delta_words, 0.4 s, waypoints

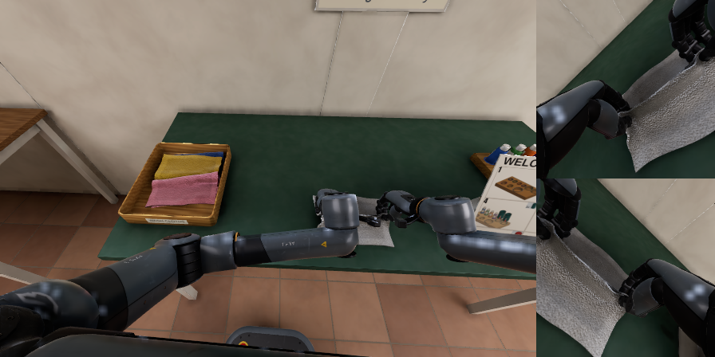R 366 589 340, 0 100 1, -7 -1 100, 1, tips 18 43 121, 25 62 125, 6 60 125, -13 55 121. L 188 588 344, 1 100 0, -14 0 -99, 0, tips 18 -45 120, 25 -61 124, 6 -60 124, -13 -56 121. Base. Head 4 50. Camera 629, 0 77 64, 100 0 0

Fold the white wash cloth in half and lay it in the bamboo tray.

R left 5 up 38 away 3 tipaway 0 close 1t503524488i498480492m500489495r500499500 L left 6 up 38 away 2 tipaway 0t503480490i499518493m500509496r500500500 B500500500 E500500
